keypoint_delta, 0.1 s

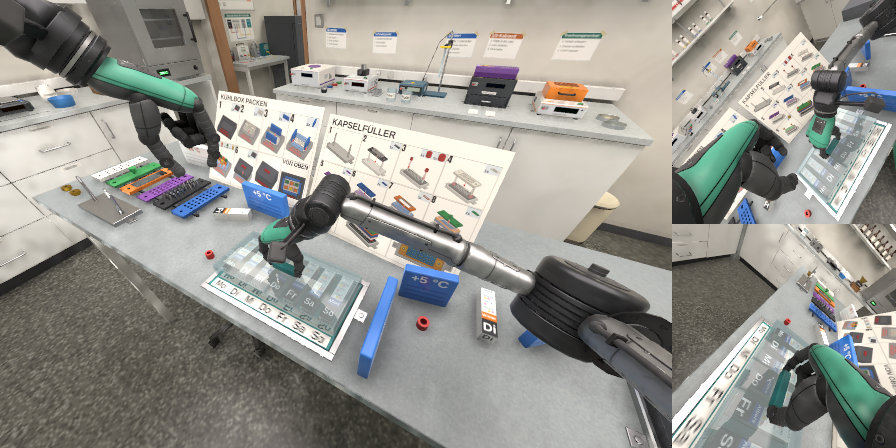R -111 400 325, 0 100 0, -88 0 48, 36, tips 15 13 124, 15 82 125, 6 45 63, -10 42 56, -22 42 51. L -212 167 331, 1 100 0, -79 0 -61, 18, tips 15 -24 125, 15 -70 126, 6 -43 74, -10 -40 66, -21 -39 60. Base. Head 3 36. Camera 1341, 0 66 75, 100 0 0

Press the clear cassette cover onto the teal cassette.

R500505499486499509513499494t501522496i502478496m500499500r500500500l501500500 L500500500504500502497500497t500500500i500500500m500500500r500499499l500499500
